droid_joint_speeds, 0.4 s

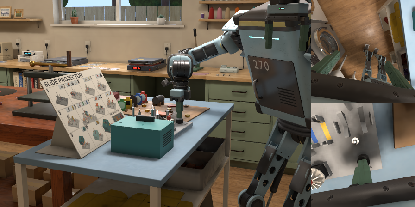R joints 68 56 -65 125 64 -93 -65, 373 -253 860, 1 -1 -100, -78 -62 0, 0. L joints 143 67 -86 122 -59 111 -110, 333 313 1198, 0 0 -100, 15 -99 0, 110. Torso joints 458. Base. Camera 1175 1206 1282, -42 -88 -22, -90 43 0

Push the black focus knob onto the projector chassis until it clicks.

[0.00, 0.00, 0.00, 0.00, 0.00, 0.00, 0.00, 1.00, -0.01, 0.00, 0.00, 0.00, 0.00, 0.00, 0.00, 0.00, 0.001, 0.000, 0.000, 0.000]
